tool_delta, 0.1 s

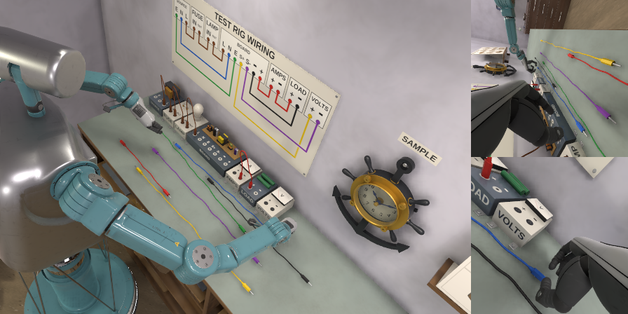R 311 1121 668, 5 100 5, 71 -7 71, 9, tips 17 30 106, 18 65 108, 6 43 74. L -172 1001 1038, 42 83 37, -66 0 75, 16, tips 15 -25 124, 16 -69 125, 6 -43 74. Base. Camera 1136, 10 73 67, 99 -13 0

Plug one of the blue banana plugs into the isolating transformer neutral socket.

R501498515500500500501t500500500i499500500m500500500 L500500500500500500501t500500500i500500500m500500500 B500500500
